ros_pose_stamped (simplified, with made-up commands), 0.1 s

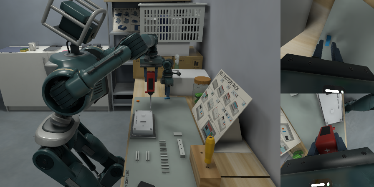R 367 163 240, 0 -1 -100, -100 1 0, 42. L 481 433 43, 0 0 -100, 22 -98 0, 24. Base. Camera 355 -1007 643, -4 92 -38, 100 3 -1
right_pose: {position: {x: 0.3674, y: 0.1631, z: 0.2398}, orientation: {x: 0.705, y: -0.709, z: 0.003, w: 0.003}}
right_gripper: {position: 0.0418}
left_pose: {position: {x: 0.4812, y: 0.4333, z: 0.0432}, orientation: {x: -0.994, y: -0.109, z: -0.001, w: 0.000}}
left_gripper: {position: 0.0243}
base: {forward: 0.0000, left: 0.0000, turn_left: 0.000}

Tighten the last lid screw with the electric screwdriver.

right_pose: {position: {x: 0.3674, y: 0.1631, z: 0.2338}, orientation: {x: 0.706, y: -0.709, z: 0.004, w: 0.002}}
right_gripper: {position: 0.0319}
left_pose: {position: {x: 0.4812, y: 0.4332, z: 0.0430}, orientation: {x: -0.994, y: -0.109, z: -0.001, w: 0.000}}
